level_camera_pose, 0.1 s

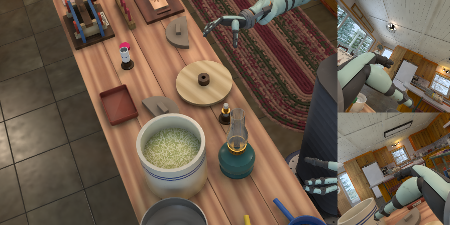R 52 1095 1067, -38 12 -92, -89 -31 33, 81, tips 13 -10 103, 18 89 104, 3 90 105. L 228 1031 546, -97 -2 23, 20 41 89, 81, tips 13 10 103, 18 -89 104, 3 -89 105. Base. Camera 1367, -8 81 58, 99 10 0
R513774517462512408411469533081t500500500i500500500m500500500 L557758386403498523520541589081t500500500i500500500m500500500 B500500500

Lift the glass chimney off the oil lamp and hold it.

hold
